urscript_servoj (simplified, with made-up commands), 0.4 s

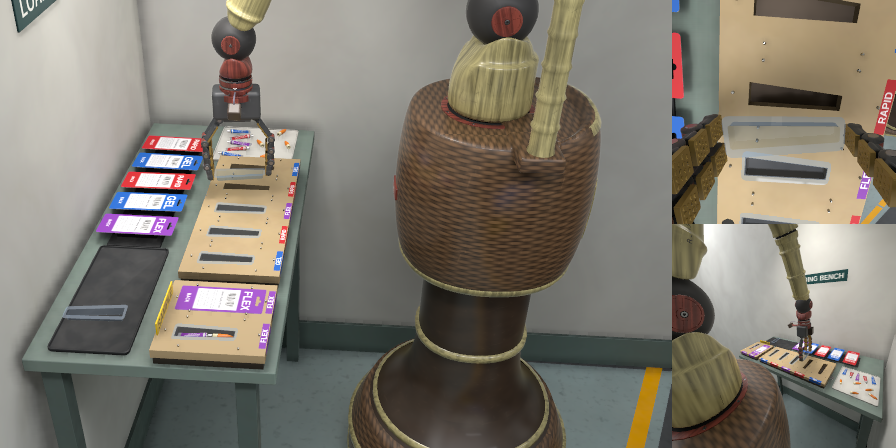R joints 1 17 43 95 1 25 82, 522 -7 85, 0 1 -100, -99 -11 0, 103. Torso joints 237. Camera 339 1397 871, -1 -84 -54, -100 -1 3
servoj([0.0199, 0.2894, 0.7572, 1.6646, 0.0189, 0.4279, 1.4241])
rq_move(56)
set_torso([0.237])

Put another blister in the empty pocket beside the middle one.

servoj([0.0610, 0.3222, 0.7877, 1.6609, -0.0064, 0.3689, 1.5551])
rq_move(59)
